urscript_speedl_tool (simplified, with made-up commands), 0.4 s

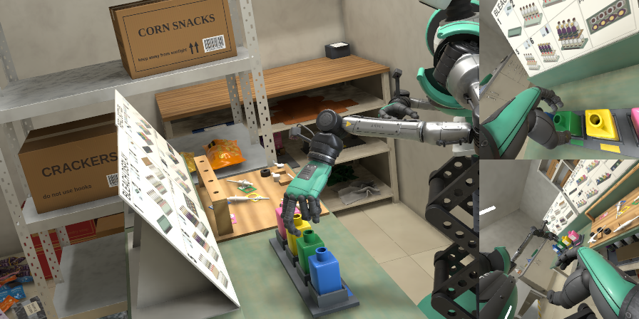R 382 524 1536, 28 1 -96, -96 1 -28, 51, tips 15 14 124, 24 80 126, 6 80 125, -10 40 66, -21 39 60. L 44 572 1098, -2 100 -1, 76 2 65, 49, tips 15 -14 125, 24 -78 125, 6 -79 125, -10 -41 62, -22 -40 56. Base. Camera 707, -6 34 94, 99 17 0

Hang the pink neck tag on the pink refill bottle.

right: speedl(in_tool([0.000, 0.000, 0.000, 0.00, 0.00, 0.00]), a=5)
right: rq_move(120)
right: set_thumb([0.000, 0.000, 0.000])
right: set_index([0.000, 0.000, 0.000])
right: set_middle([0.000, 0.000, 0.000])
right: set_ring([0.000, 0.000, 0.000])
right: set_little([0.000, 0.000, 0.000])
left: speedl(in_tool([0.156, 0.110, -0.047, -0.03, 0.00, 0.00]), a=5)
left: rq_move(119)
left: set_thumb([0.000, 0.000, 0.000])
left: set_index([-0.003, -0.001, 0.000])
left: set_middle([0.000, 0.000, 0.000])
left: set_ring([0.000, 0.000, 0.004])
left: set_little([0.000, -0.001, 0.003])
set_base([0.000, 0.000, 0.000])
